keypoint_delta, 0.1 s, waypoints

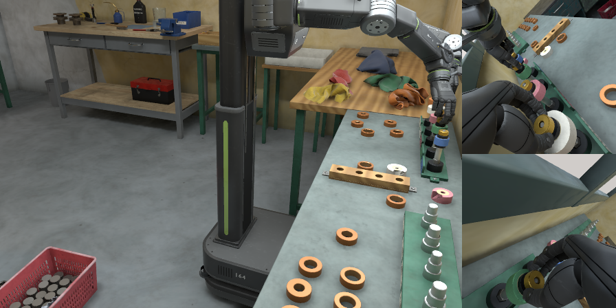R 662 422 1130, 0 100 0, -4 0 -100, 20, tips 13 23 105, 21 54 106, 5 56 105, -9 36 49, -18 34 45. L 741 424 1314, 0 100 -1, 43 1 91, 18, tips 13 -24 104, 20 -56 105, 5 -54 104, -8 -36 47, -18 -35 43. Base. Camera 563, 0 43 90, 100 0 0

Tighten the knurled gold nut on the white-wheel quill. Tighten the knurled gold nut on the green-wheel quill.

R500498501499501484500501513t501502500i499498500m500499500r500500500l500500500 L499500500494499488507499515t500493498i500504499m500503499r500500500l500500500 B500500500
